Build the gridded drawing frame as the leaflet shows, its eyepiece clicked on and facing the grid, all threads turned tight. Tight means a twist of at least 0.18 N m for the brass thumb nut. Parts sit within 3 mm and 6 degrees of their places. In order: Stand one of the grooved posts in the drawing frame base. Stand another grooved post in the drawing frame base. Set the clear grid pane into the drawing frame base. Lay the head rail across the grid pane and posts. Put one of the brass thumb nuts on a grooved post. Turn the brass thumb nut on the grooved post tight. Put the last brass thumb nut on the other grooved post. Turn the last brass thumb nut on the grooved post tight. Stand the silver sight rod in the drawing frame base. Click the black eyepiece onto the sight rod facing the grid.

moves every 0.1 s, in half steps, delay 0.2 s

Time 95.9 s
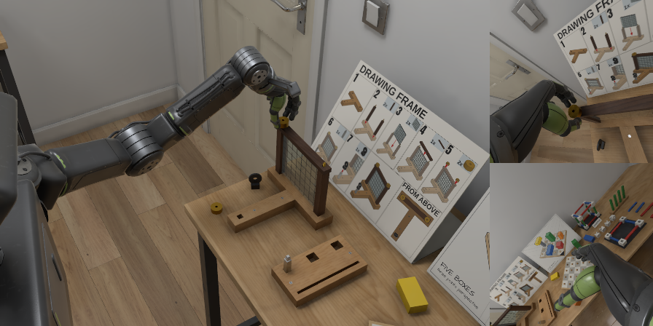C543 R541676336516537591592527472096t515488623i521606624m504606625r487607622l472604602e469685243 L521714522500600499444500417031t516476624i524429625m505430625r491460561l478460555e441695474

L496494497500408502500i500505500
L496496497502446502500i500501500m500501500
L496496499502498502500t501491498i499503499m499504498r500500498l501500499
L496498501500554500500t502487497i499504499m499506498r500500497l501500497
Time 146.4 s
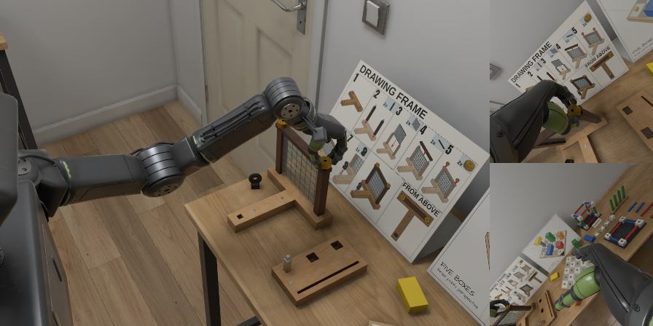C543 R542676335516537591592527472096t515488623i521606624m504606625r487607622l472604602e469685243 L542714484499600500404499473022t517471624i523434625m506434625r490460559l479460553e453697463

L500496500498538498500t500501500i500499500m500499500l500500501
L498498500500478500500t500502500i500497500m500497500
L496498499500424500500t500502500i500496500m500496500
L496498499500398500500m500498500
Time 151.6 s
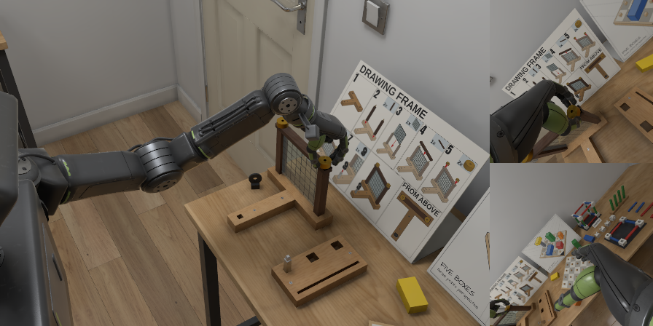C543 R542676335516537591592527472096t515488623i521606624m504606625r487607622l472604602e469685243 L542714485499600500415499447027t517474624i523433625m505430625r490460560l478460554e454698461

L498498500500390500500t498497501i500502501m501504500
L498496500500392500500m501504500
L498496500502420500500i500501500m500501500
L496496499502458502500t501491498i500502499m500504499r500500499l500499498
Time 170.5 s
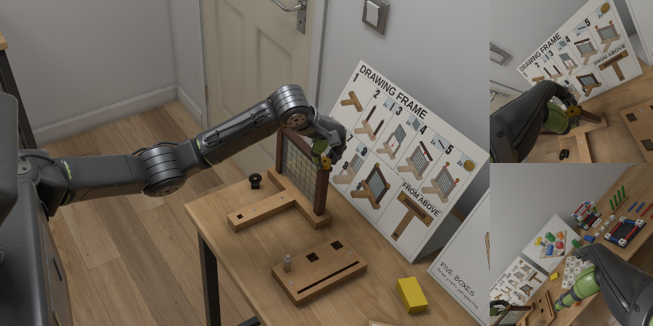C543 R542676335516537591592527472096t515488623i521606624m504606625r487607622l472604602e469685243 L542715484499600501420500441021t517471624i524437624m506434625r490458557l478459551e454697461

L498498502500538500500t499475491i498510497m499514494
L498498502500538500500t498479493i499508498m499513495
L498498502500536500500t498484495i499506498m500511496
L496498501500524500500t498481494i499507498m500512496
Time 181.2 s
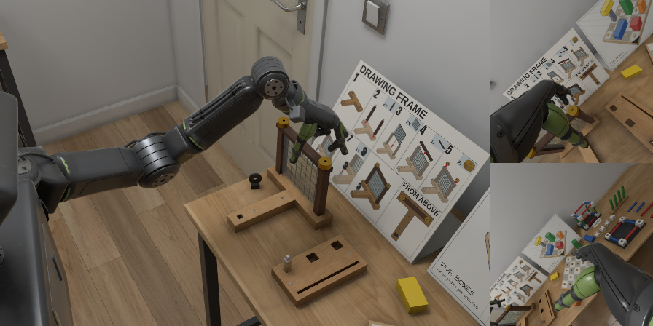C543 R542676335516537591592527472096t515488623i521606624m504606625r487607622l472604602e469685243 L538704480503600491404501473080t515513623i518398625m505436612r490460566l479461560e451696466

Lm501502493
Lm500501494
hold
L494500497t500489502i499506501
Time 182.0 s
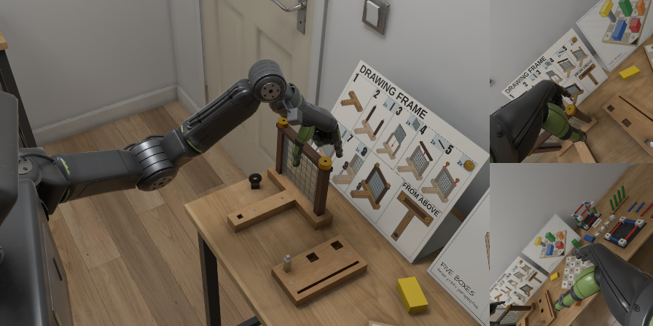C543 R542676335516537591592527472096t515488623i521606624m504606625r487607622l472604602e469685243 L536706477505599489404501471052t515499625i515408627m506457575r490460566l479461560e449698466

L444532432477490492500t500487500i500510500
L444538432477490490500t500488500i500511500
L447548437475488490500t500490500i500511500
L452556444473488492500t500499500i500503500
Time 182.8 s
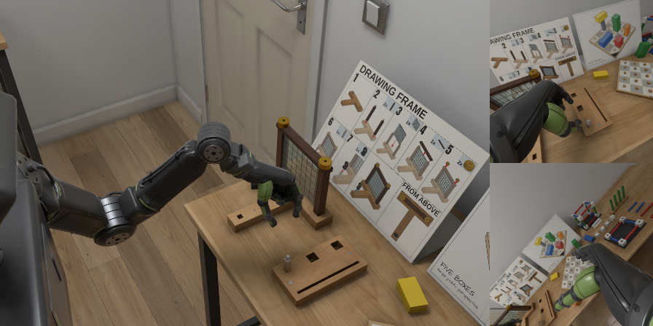C543 R542676335516537591592527473096t515488623i521606624m504606625r487607622l472604602e469685243 L517725450522588458411501455019t515477624i516429625m506457573r490460565l479461559e426726453

L503568492488494496500t501491498i501509498m500500499r500500499l500500499
L506546489t499503501i499496501m500500501r500500501l500500501
L503522492498500498500
Li499495501
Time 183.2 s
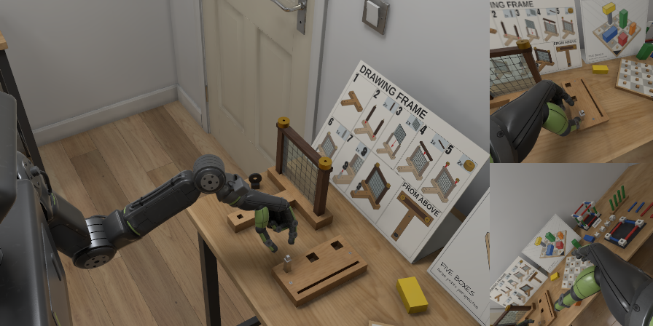C543 R542676335516537591592527472096t515488623i521606624m504606625r487607622l472604602e469685243 L517742448528582450413499450012t516472623i516434624m506457573r490460565l479461559e416734444

L496498501500500500500
Lt500501500
hold
hold
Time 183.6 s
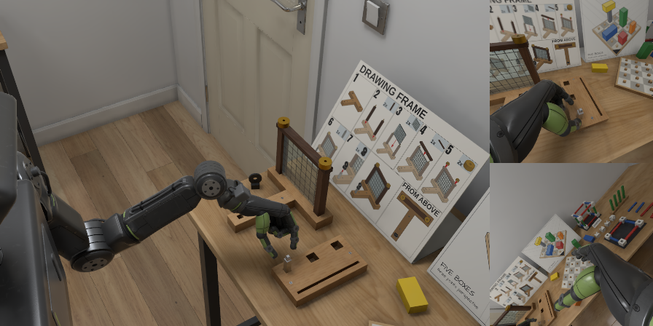C543 R542676335516537591592527472096t515488623i521606624m504606625r487607622l472604602e469685243 L518744447528581449413499450019t515477624i515429625m506457574r490460566l479461560e415735443

hold
L500498502
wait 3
L501510492t500498500i500502500
L505524485502498498500t501493499i501507499m500500498r500500498l500500499
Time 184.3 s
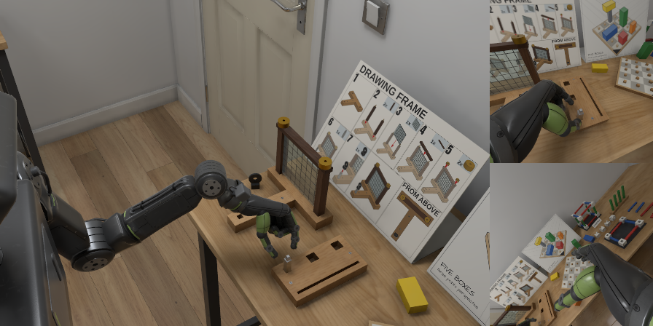C543 R542676335516537591592527472096t515488623i521606624m504606625r487607622l472604602e469685243 L518743447528582449413499450020t515477624i515429625m506457574r490460566l479461560e416735443

L507528481t500495500i500505500m500499500r500500499l501500500
L506522485t500496500i500504500m500500501
L503512492t499498500i499503500m500500501r500500501
Lt500497500i500504500
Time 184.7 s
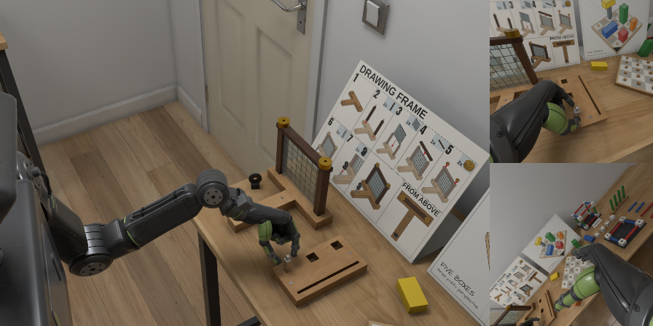C543 R542676335516537591592527472096t515488623i521606624m504606625r487607622l472604602e469685243 L519748444529582450414500449012t515473624i516434625m506457573r490460565l479461559e415736440

Lt500496500i500504500
Li500504500
Lt500497500i500505500
Lt500496500
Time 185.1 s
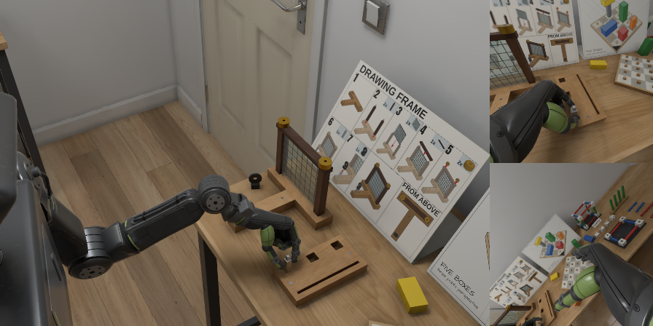C543 R542676335516537591592527472096t515488623i521606624m504606625r487607622l472604602e469685243 L520749443529582450414500449006t515469624i516438625m506457574r490460566l479461560e415736439

Li501505500
Lt499500500i500501500
Lt500494498i501508497m500500499r500500499l500500499
Lt501487496i502513495m500500497r500500497l500500497
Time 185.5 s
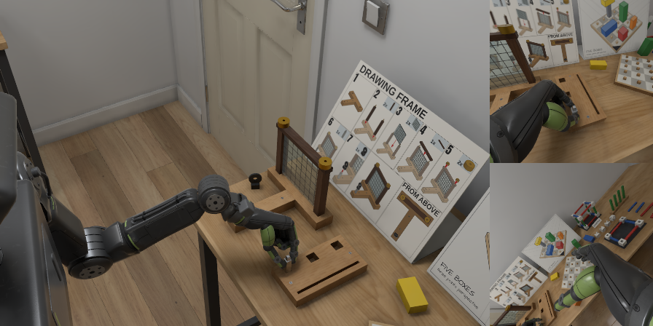C543 R542676335516537591592527472096t515488623i521606624m504606625r487607622l472604602e469685243 L520749443529582451414500449002t515466624i516442626m506457574r490460566l479461560e415736439

L498492500t502483494i503516493
L498484500i503515494m500500497r500500497l500500497
L498474502t502483494i503516494m500500497r500500497
L498468502m500500497r500500497l501499498
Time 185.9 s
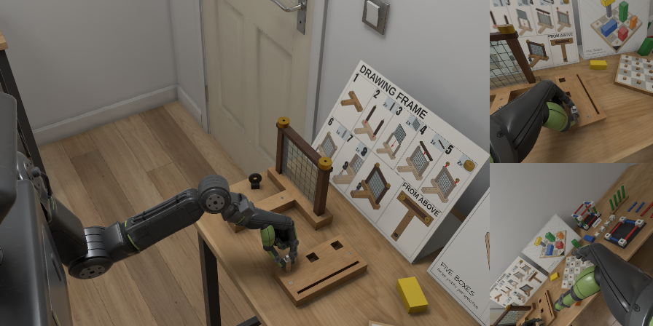C543 R542676335516537591592527472096t515488623i521606624m504606625r487607622l472604602e469685243 L520749443529582450414500449000t515466624i516444625m506456572r490460564l479461557e415736439

L498466502m500500497r500500497l501499498
L498470502
L496482501m500500497r500499497l500500498
hold
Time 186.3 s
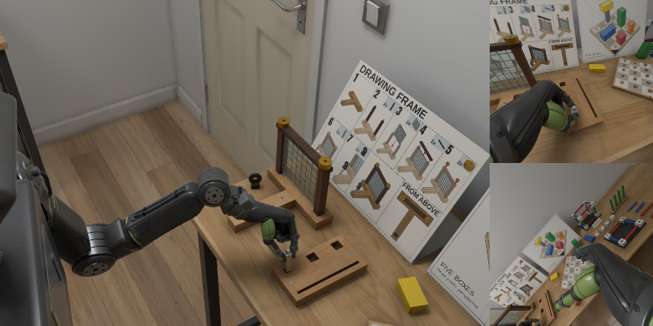C543 R542676335516537591592527472096t515488623i521606624m504606625r487607622l472604602e469685243 L520742443529582451414500449000t515465624i517444625m506456568r491460560l479460554e418735441

L498498502t503484494m500500497l500500498
hold
L498496502m500499498r499499499l500499499
L490484511504498499500
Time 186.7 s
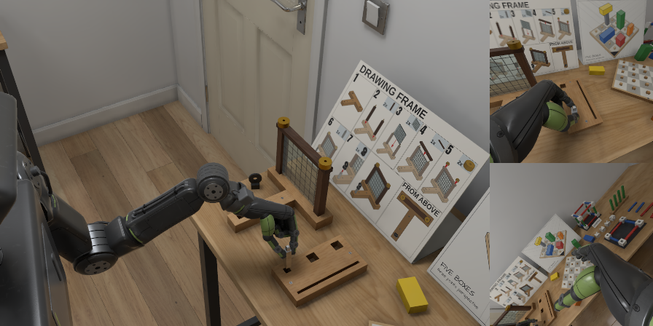C543 R542676335516537591592527472096t515488623i521606624m504606625r487607622l472604602e469685243 L520741443529582450414500449000t515465624i517444625m506456565r491459557l479460552e418735441

L480474523511496498500
L462476545515496496500t503484495r500499499l500499499
L447484562519496495500
L440490571521494495500
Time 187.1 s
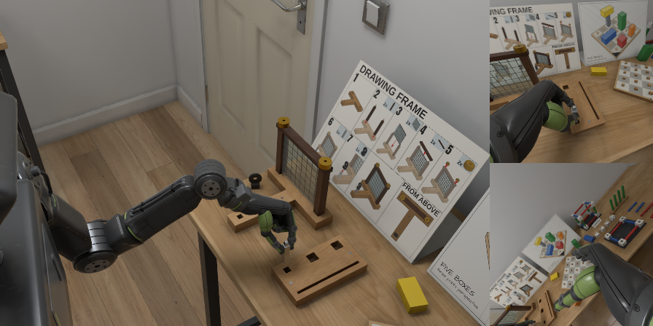C543 R542676335516537591592527472096t515488623i521606624m504606625r487607622l472604602e469685243 L517738447531584455415504448000t515465624i517443625m506455563r490458557l479459551e415734444

L439494575519494495500
L439498575519496495500
L439502575519496495500
L444504570517494495500e440494507
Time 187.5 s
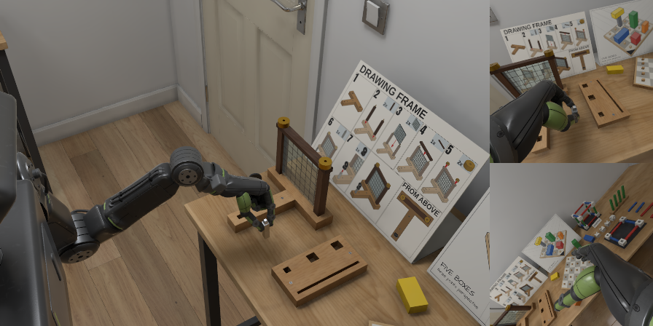C543 R541676335516537591592527473096t515488623i521606624m504606625r487607622l472604602e469685243 L507736461535588468417513446001t516465624i517444625m506455563r490458556l478458551e405734448

L450508561515494494500e449496500
L465516541511496498500
L482522521506498499500
L495516507
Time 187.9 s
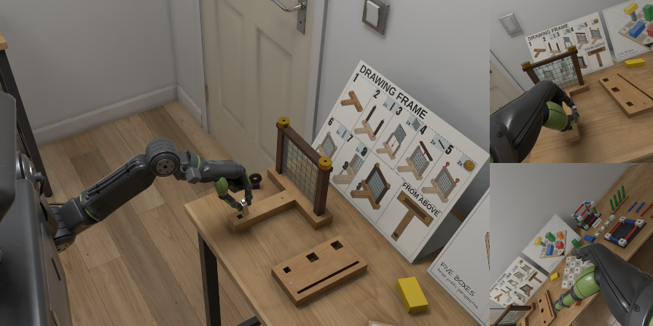C543 R541676335516537591592527473096t515488623i521606624m504606625r487607622l472604602e469685243 L494738478540590482420524445001t516465624i517444625m506455563r490458556l478458551e390732451

hold
hold
hold
L498498500
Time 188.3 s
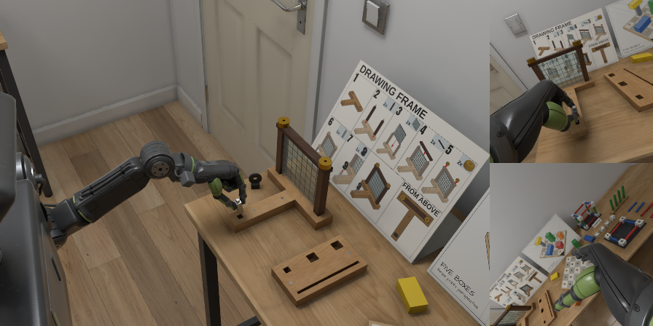C543 R542676335516537591592527472096t515488623i521606624m504606625r487607622l472604602e469685243 L493741479540590484420526446001t516465624i517444625m506455563r490458556l478458551e389732450

hold
L498502500502502498500
L498506500504502499500
L498510500
L500508500t504484494m500500499r500499500
L500508500
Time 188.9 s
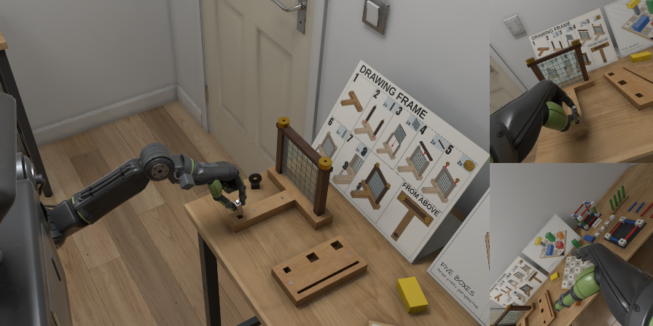C543 R541676335516537591592527472096t515488623i521606624m504606625r487607622l472604602e469685243 L493742479540590485420527447001t516465624i517444625m506455563r490458556l478458551e388733450

L498506500
L497504495
L495500493
L495498491498500500500
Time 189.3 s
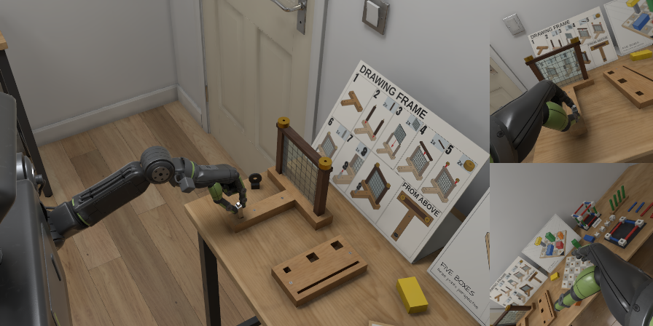C543 R542676335516537591592527472096t515488623i521606624m504606625r487607622l472604602e469685243 L493744479540590485420527447000t517465624i517443626m506455562r490457556l478458551e388733449

L497498493494500501500
L498498502487500504500
L501498508483500505500
L502498512479500505500
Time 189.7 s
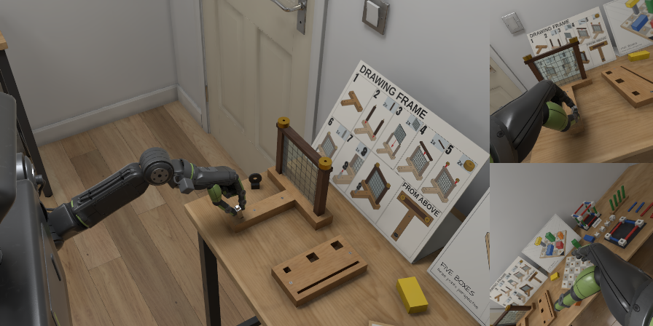C543 R541676335516537591592527472096t515488623i521606624m504606625r487607622l472604602e469685243 L493744477540590482420525446001t516465624i517443625m506455562r490457556l478458551e387733448

L502498514477500506500
L502500514475502506500
L502500512475502506500
L502502512475500506500
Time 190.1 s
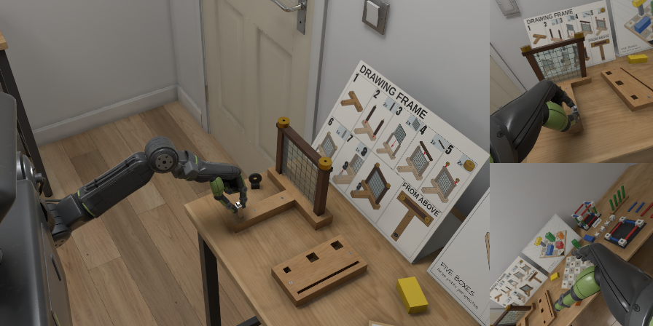C543 R542676335516537591592527472096t515488623i521606624m504606625r487607622l472604602e469685243 L493744479536588468419512443001t516465624i517443625m506455562r490457556l478458551e390731453

L502504512477500506500
L500506510485500504500
L499508506
L498510502
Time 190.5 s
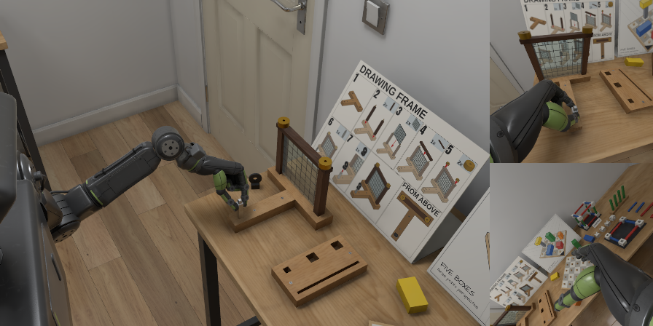C543 R542676335516537591592527472096t515488623i521606624m504606625r487607622l472604602e469685243 L494745482532582453418499442001t516465624i517443625m506455562r490457556l478458551e395729457

L498510502
L498510502
L498510500
L500508500
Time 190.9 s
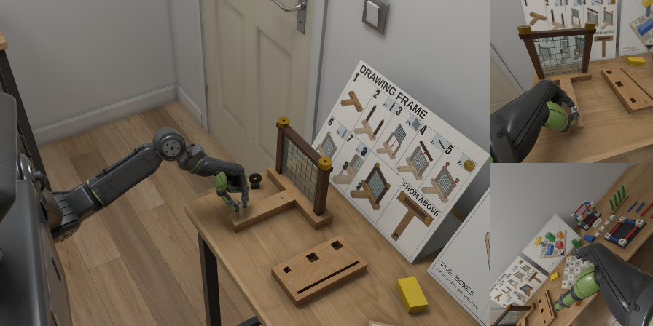C543 R542676335516537591592527472096t515488623i521606624m504606625r487607622l472604602e469685243 L494747482532582452418498442001t516465624i517443625m506455562r490457556l478458551e395729457

L500506500
L498502500
hold
hold
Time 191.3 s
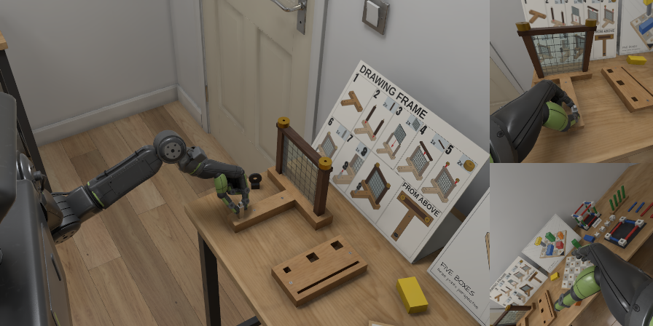C543 R541676335516537591592527472096t515488623i521606624m504606625r487607622l472604602e469685243 L494749482532582452418498442000t517465624i517443625m506455562r490457556l478458551e395730456

Lt503485495i502516494
Lt501493498i500508497
Lt500501500i500499500
Lt500502500i500498500
Lt500504500i500496500
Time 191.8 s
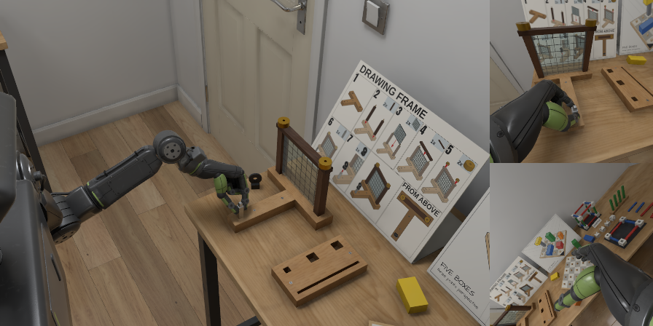C543 R541676335516537591592527472096t515488623i521606624m504606625r487607622l472604602e469685243 L494749482532582452418498442001t516466624i516443625m506455562r490457556l478458551e395730456

Lt499507500i499492500m500501503r500502502l500501502
Li499492500m500501504r500503504l500501503
Lt499503500i499495500m500503506r500502506l501502506
Li499499500m500500507l500501503
